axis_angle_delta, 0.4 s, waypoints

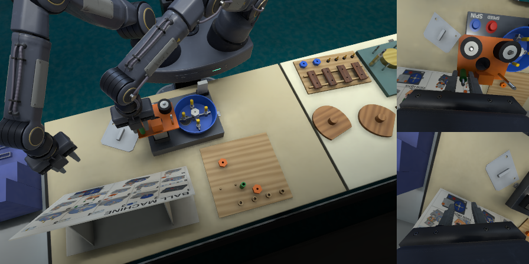R 455 -502 183, 0 0 -100, -49 87 0, 41. L 403 -270 197, 0 0 -100, -2 100 0, 25. Base. Camera 781 -185 913, -40 11 -91, 27 96 0

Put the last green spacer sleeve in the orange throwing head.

right position: 0.0 0.0 0.0
left position: 1.3 1.6 5.5; rotation: -0.96 -0.28 0.01 0.4; gripper: 3.0
base: 0.0 0.0 0.0
